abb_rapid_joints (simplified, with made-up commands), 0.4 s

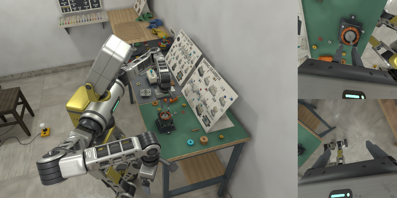R joints -19 128 34 105 -54 89 -147, 380 -309 292, 0 0 -100, 0 -100 0, 110. L joints 96 64 -86 133 -81 95 9, 316 221 155, 0 0 -100, -86 -51 0, 27. Torso joints 388. Base. Camera 513 -693 1055, -23 71 -67, 96 26 -5
T_ROB_R: MoveAbsJ [-19.3,127.7,34.0,105.5,-53.5,89.1,-147.2], v10, fine, tool0;
T_ROB_R: g_MoveTo 110.0;
T_ROB_L: MoveAbsJ [95.9,64.5,-85.9,132.9,-81.4,95.0,9.3], v10, fine, tool0;
T_ROB_L: g_MoveTo 26.7;
Set_torso [388.1];
Set_base [0.0,0.0,0.0];

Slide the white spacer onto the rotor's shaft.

T_ROB_L: MoveAbsJ [89.4,75.0,-88.1,124.6,-89.0,91.3,-10.0], v300, fine, tool0;
